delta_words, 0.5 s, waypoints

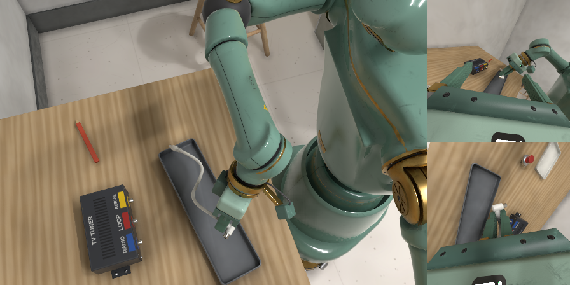R 18 758 186, -28 90 -33, -40 -43 -81, 9. L 108 628 -6, -69 11 71, 69 -18 70, 110. Camera 920, 0 90 43, 100 0 0

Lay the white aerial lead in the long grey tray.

R right 21 down 102 near 30 tipnear 3 tipright 4 close 9 L right 0
